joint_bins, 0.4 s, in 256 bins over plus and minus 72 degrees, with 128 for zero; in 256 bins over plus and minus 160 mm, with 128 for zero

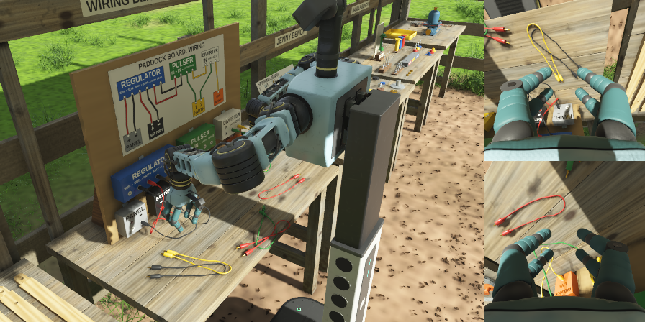R joints 81 43 -108 116 70 -73 26, 381 -137 172, 3 -3 -100, 62 79 -1, 36, tips 19 -26 131, 19 26 131, -19 26 131, -19 -26 131. L joints 69 109 -91 134 78 -67 -73, 296 402 236, 7 -1 -100, 17 99 0, 35, tips 19 26 131, 19 -26 131, -19 -26 131, -19 26 131. Torso joints 855. Base. Camera -411 1101 992, 50 -71 -49, -82 -57 -2

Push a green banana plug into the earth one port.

109 103 126 124 111 126 187 82 128 128 128 128 128 128 128 128 128 128 128 128 128 128 128 128 128 128 128 81 128 128 128 128 128 128 128 128 128 128 128 128 129 128 128 128
